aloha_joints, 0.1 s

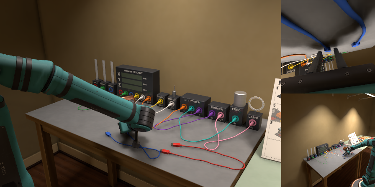R joints 6 -9 133 61 69 -117, 523 134 20, 13 81 -57, -99 16 0, 33. Camera 23 -783 561, 50 80 -34, 84 -54 -3
[0.106, -0.157, 2.313, 1.065, 1.211, -2.048, 0.30]

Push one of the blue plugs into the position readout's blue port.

[0.106, -0.154, 2.316, 1.067, 1.207, -2.052, 0.30]
